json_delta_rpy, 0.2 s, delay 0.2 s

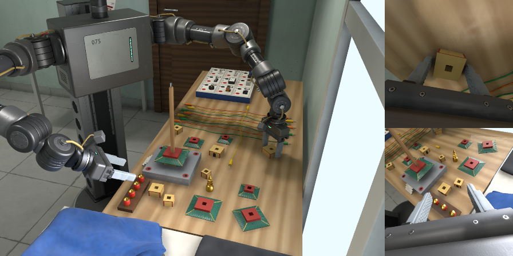R 594 -214 160, 12 82 -56, 99 -15 0, 71. L 655 373 21, 0 0 -100, -98 18 0, 67. Base. Camera 1326 -550 762, -68 53 -51, 62 79 1

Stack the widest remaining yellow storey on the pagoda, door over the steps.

{"left": {"position": {"x": 0.3, "y": -0.2, "z": 0.4}, "grip": 0.36}}
